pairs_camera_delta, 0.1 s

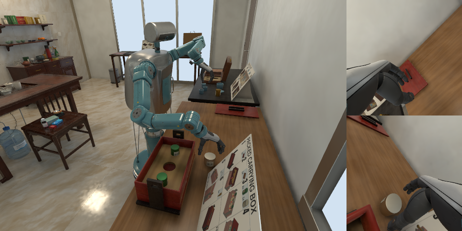R 183 180 886, 2 88 47, 99 -9 13, 88, tips 15 -5 125, 21 99 126, 4 98 125. L 250 -262 1340, 2 88 47, -96 -12 27, 32, tips 15 -24 124, 21 -70 125, 4 -71 126. Base. Camera 664, -3 -88 -47

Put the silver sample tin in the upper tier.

R: position x=+0 y=+8 z=+5 rotation rx=-0.1 ry=+0.1 rz=+0.0 grip=-1 thumb thumb_x=+0 thumb_y=+0 thumb_z=+0 index index_x=+0 index_y=+0 index_z=+0 middle middle_x=+0 middle_y=+0 middle_z=+0 | L: position x=+0 y=+0 z=+0 grip=+1 thumb thumb_x=+0 thumb_y=+1 thumb_z=+0 index index_x=+0 index_y=+0 index_z=+0 middle middle_x=+0 middle_y=+0 middle_z=+0 | base forward=+0 left=+0 turn_left=+0.0
